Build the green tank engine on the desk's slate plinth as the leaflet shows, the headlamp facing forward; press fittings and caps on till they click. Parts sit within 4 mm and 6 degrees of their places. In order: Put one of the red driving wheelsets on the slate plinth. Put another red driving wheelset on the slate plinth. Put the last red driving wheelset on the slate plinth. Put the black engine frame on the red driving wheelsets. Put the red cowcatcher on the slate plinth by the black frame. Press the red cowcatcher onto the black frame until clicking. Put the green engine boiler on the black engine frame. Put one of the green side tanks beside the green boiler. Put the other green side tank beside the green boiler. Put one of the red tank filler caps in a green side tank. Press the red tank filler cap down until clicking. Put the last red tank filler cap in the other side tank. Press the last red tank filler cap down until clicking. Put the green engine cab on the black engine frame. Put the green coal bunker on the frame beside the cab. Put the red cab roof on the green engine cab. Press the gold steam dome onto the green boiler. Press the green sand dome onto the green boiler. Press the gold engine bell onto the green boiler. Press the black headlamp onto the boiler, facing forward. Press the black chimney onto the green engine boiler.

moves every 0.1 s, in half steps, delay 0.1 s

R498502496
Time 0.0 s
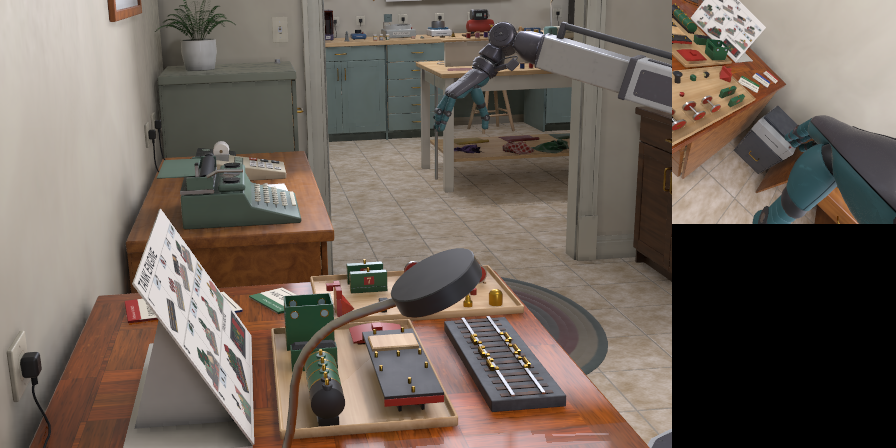C515 R572589792500600500403500477093t515490622i521603619m504605623r487605619l472601598e617545784

hold
Ri501500500r500493502l500498501
Ri502500500m501500500r500464501l501481507
Ri502500500m502500500r501442485l504457503
Rm502500500r503439464l509440482
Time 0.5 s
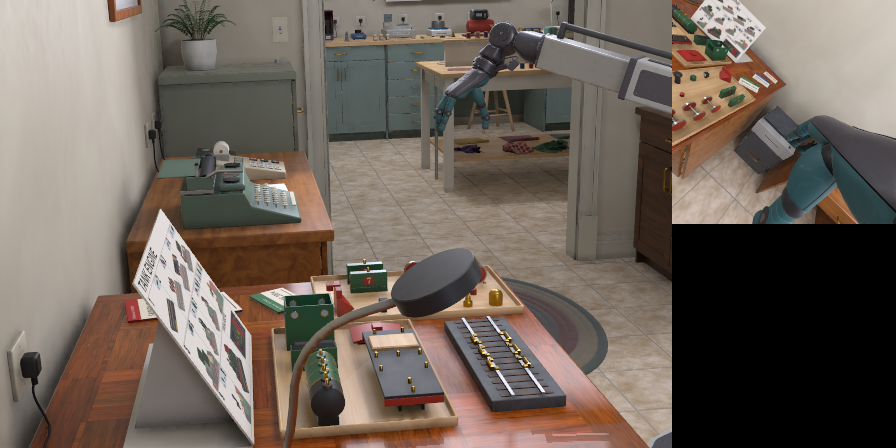C515 R572589792500600500403500477093t515490622i522603619m504605623r487594622l472597601e617545784

Rr504461462l509452467
Rr503484472l507474470
Rl503492484
Rl502498495
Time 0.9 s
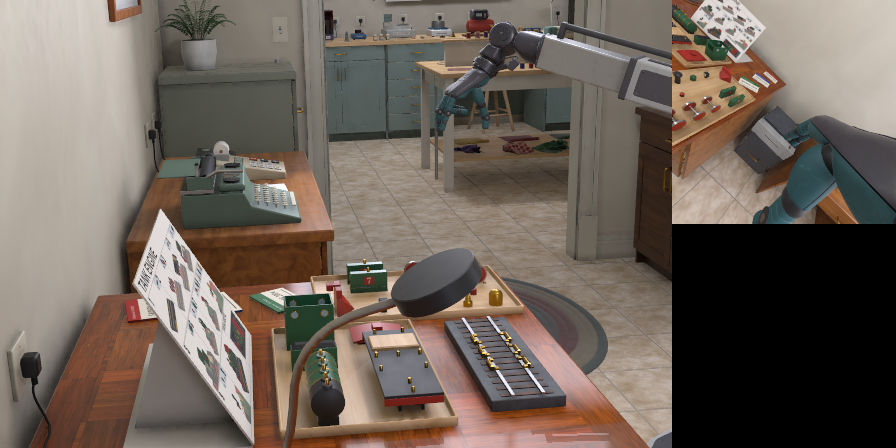C515 R572589792500600500403500477093t515490622i523603619m506605623r491533587l480536581e617545784

R497508490500504500500t500504500i500497501m500496500r500499497l501500498
R497516481500512500500t500507500i500494502m500493500
R497526468500522500500t500510500i500491503m500490500
R497534454500528500500t500511500i500492502m500489500r500500499
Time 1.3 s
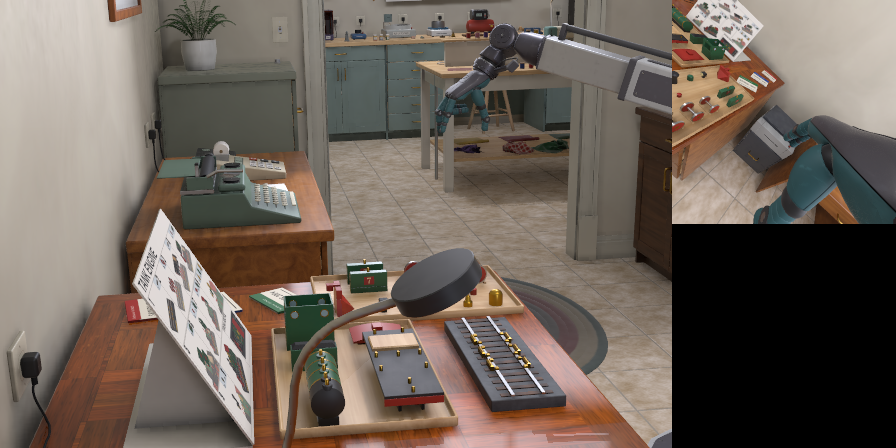C515 R572590791500600500402500481092t515494622i523601620m506602623r491531579l482532571e618546782

R496540446502534499500t500505500i500496501m500495500
R497544445502536499500t500504500i500496501m500495500
R497544445500536500500t500501500i500496501m501500500
R496542444500536500500t500507500i500493501m500496500r500500498l501500499
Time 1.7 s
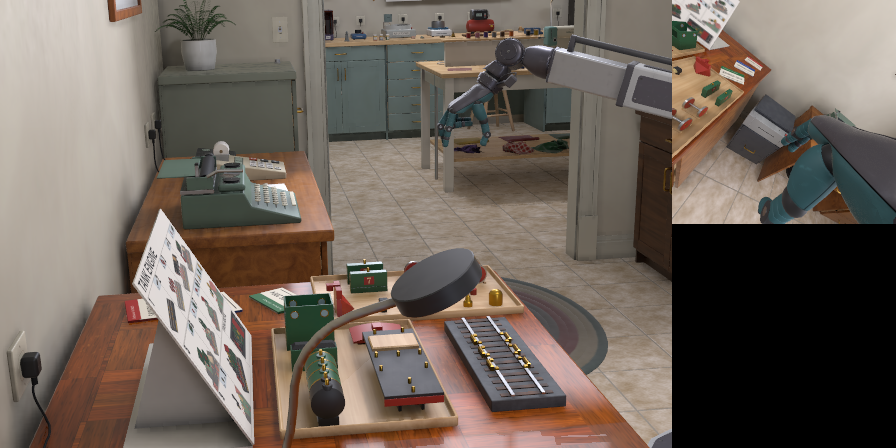C515 R571598781500600500400500505075t515503622i523593622m506592623r491531578l482533571e620553768

R495544445500536500500t500499500i501500500m500499500r500500499l501500500
R495544445500536500500t500504500i500498500m500497500
R496544444502536499500t500499500i500502500m500501500l500500501
R496542444502536499500m500501500
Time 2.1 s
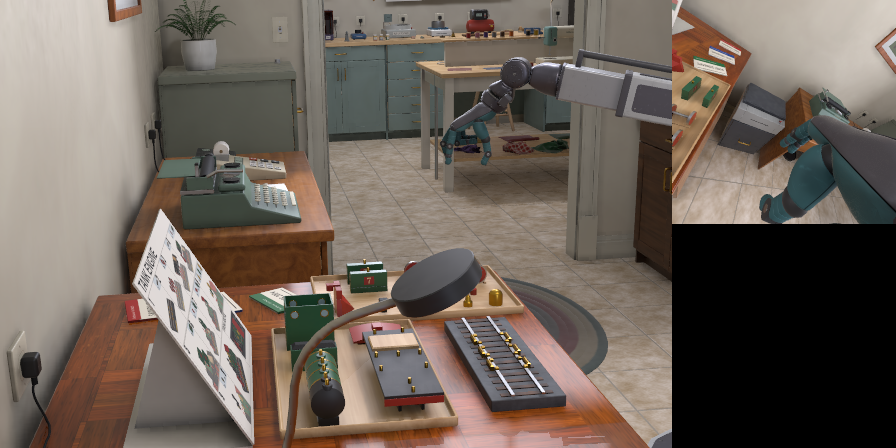C515 R571606770500600500405500531069t515505622i524589623m506590623r492531578l482532570e620561752

R496542444500536500500m500501500
R496544446500536500500
R496544446500536500500
R496544444499536498500
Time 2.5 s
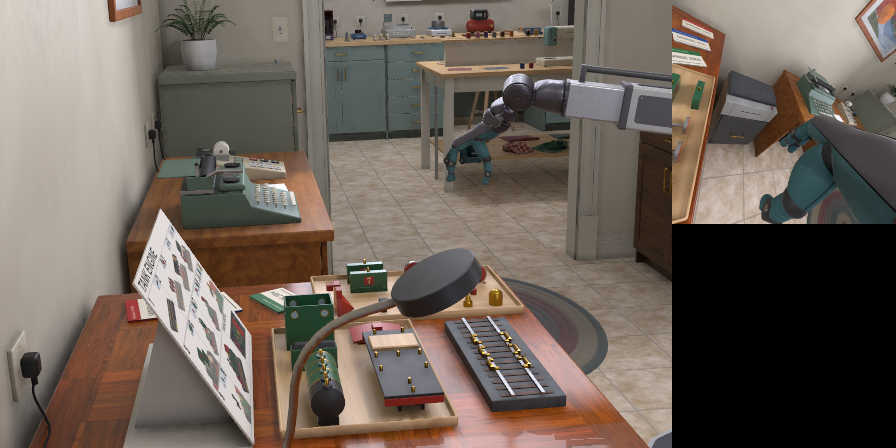C515 R571615759500600500417500556070t515505622i524590623m506590623r492531578l481532571e619569736

R496544444499536498500
R496544444502536499500
R496542446502536499500
R496544446499536498500
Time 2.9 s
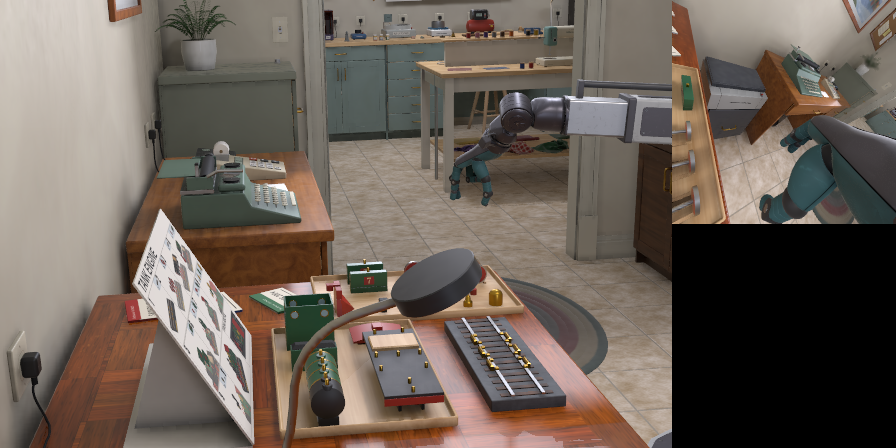C515 R570624747500600500435500576070t515505622i524590623m506590623r492531578l481532571e615576722

R496544446499536498500
R497544445500536500500
R496542444500536500500
R497544445499536498500
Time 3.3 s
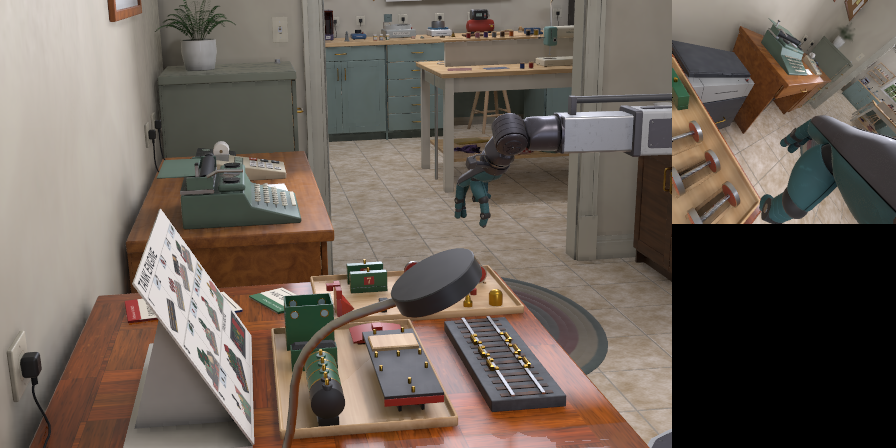C515 R570632736500600501458499591070t515505622i524590623m506590623r492531578l481532571e609584709

R495542449499534498500
R496540455499530498500
R497534463499524498500
R498530474499516498500
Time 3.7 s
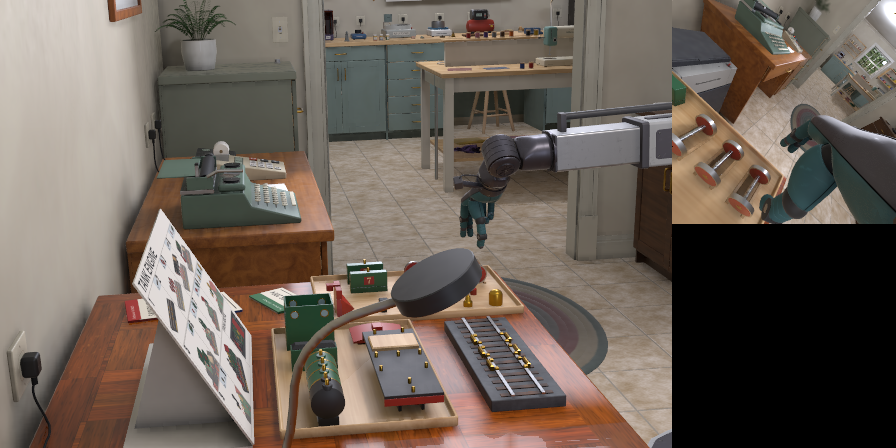C515 R569641726500600500482500598070t515505622i524590623m506590623r492531578l481532571e601591698

R499522485500510500500
R498510492500504500500
hold
hold
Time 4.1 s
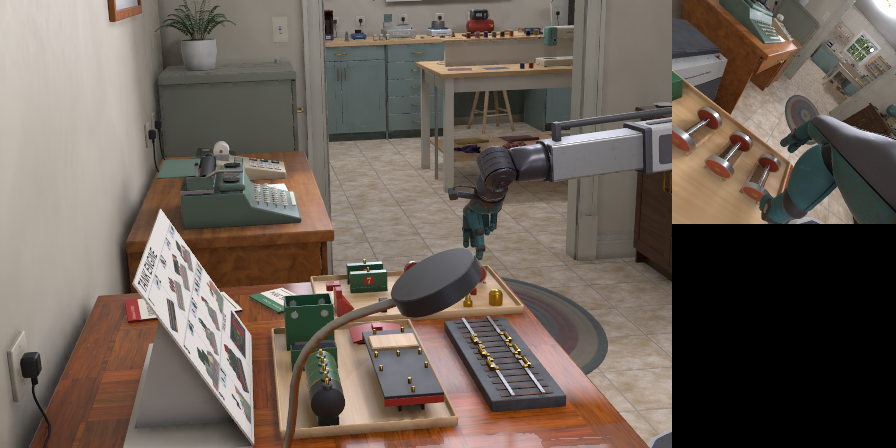C515 R569645722500600500490500600070t515505622i524590623m506590623r492531578l481532571e599594694

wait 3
R498506496
hold
hold
R496506497
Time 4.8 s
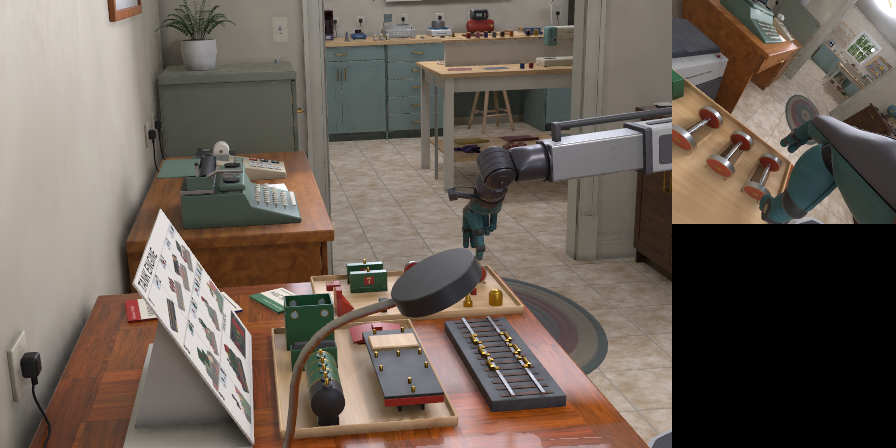C515 R569645722500600500490500600070t515505622i524590623m506590623r492531578l481532571e599594694

R496514497
R496526497
R496540497
R499548498
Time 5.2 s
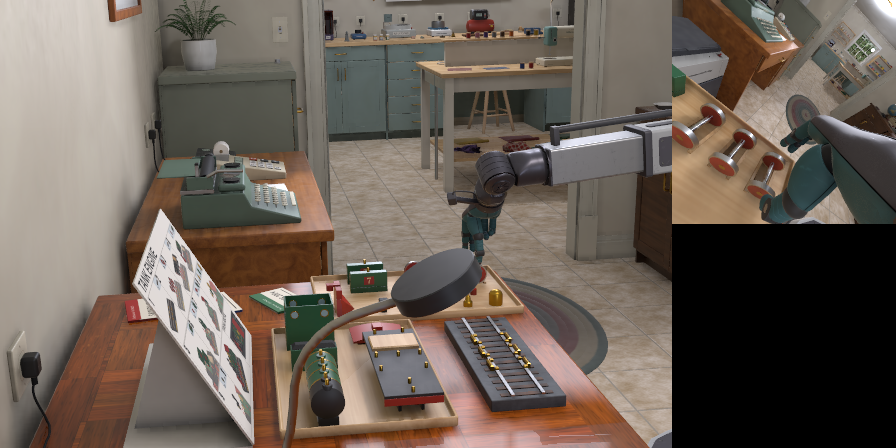C515 R569647722500600500490500600070t515505622i524590623m506590623r492531578l481532571e598596694

R499540498
R499526498
R499516498
R499512498
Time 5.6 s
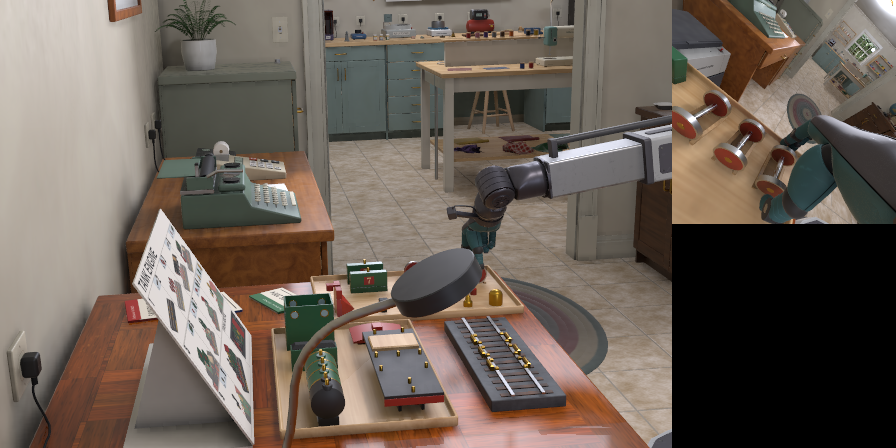C515 R569655722500600500490500600070t515505622i524590623m506590623r492531578l481532571e598603694

hold
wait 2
Rt500504500i500497500m500497500
Rt500507500i500494500m500493500
Rt500510500i500491500m500490500
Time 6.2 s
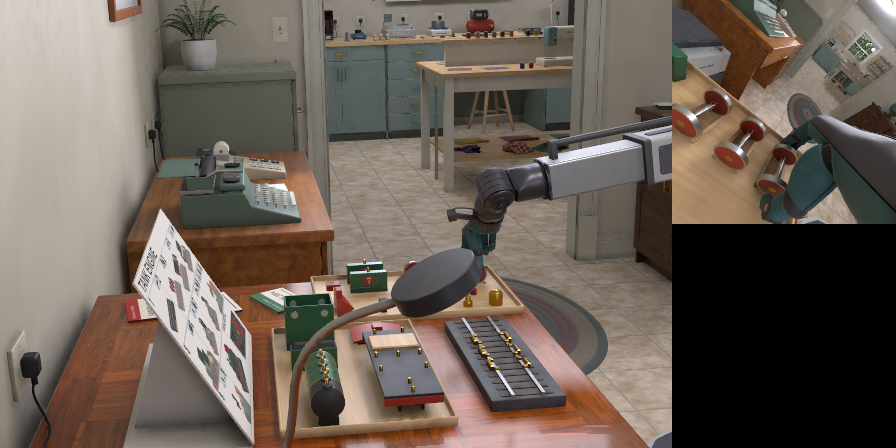C515 R569656722500600500490500600066t515507622i523588623m506589623r492531578l481532571e598604694

Rt500510500i500490500m500489500
Ri500494500m500495500
Rt500496500i500499500m500499500
Rt500501499i500497500m500497499r500499498l501500499
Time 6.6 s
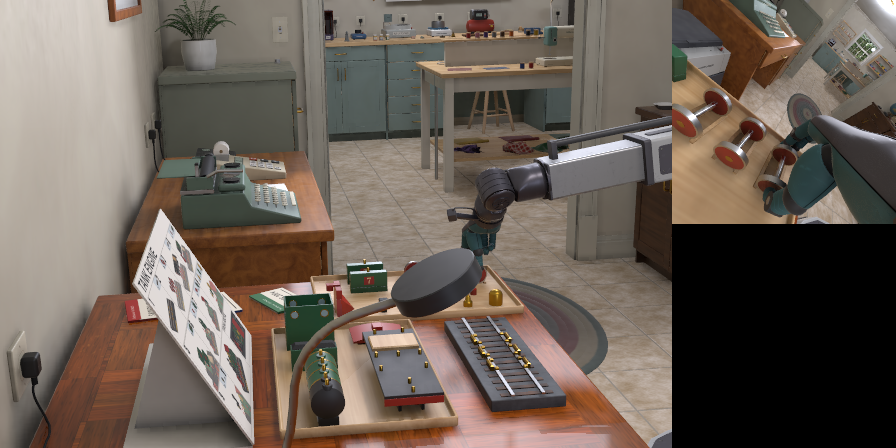C515 R569656722500600500490500600052t515514623i524581623m506581623r492531578l481532571e598604694

Rt501508499i500494500m500494499r500499496l502499496
Rt501512498i499492500m500493498
Rr500499496l502499496
R498496496t501515497i499490499m500490498r500499496l502499496
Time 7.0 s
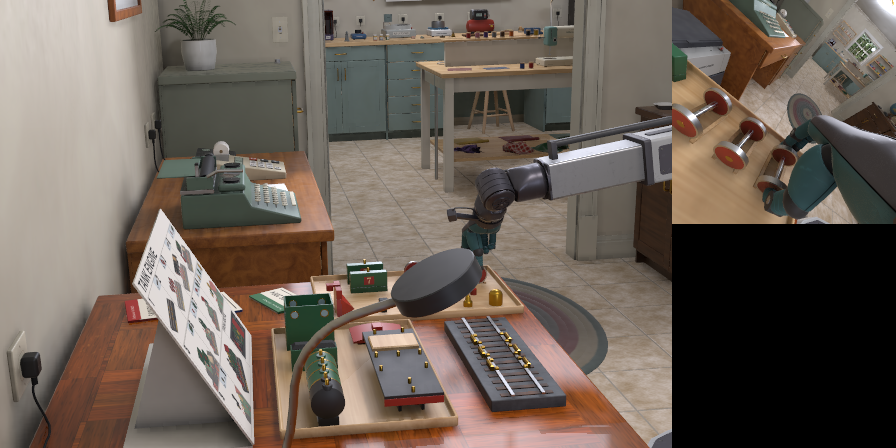C515 R569656722500600500490500600051t515513622i523579623m506579623r492530575l483531567e598604694

R499482498r500499496l501499496
R499472498r500499496l501499496
R499470498r500499496l501500496
R498478496r500499496
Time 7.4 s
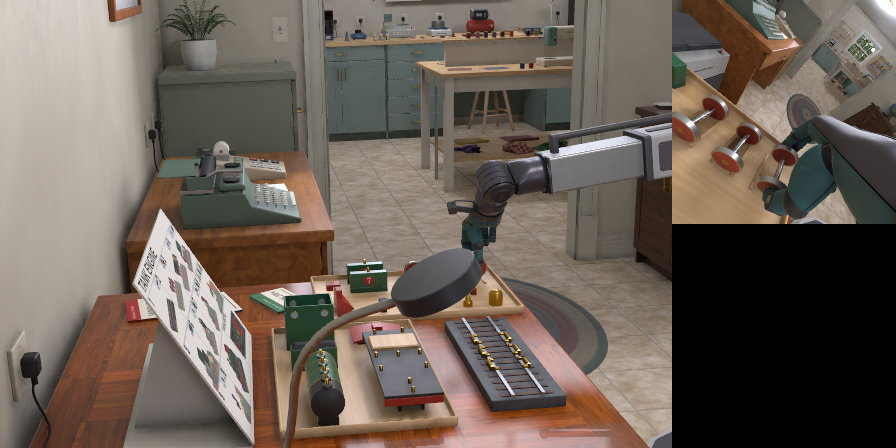C515 R569652722500600500490500600050t516513622i523578623m507578623r492529571l483530562e598600694

Rt500515497r500499496
Rr500499496l500501498
hold
R499502498
R499490498r500501497l500500499
